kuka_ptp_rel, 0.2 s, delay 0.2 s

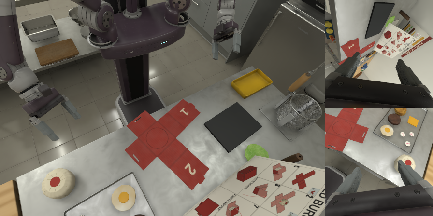R joints 58 28 8 117 71 43 15, 384 -434 159, 61 23 -76, 62 -73 28, 94. L joints 52 -3 46 127 -86 -64 -46, 363 250 203, 78 -45 -43, 58 30 76, 94. Torso joints 735. Base. Camera 744 -300 714, -43 29 -85, 47 88 6

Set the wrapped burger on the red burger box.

R: PTP_REL {A1 0.34, A2 2.60, A3 1.96, A4 -1.89, A5 8.86, A6 0.20, A7 -0.85}
L: PTP_REL {A1 -5.99, A2 1.10, A3 4.05, A4 -5.94, A5 -1.37, A6 1.59, A7 -15.81}
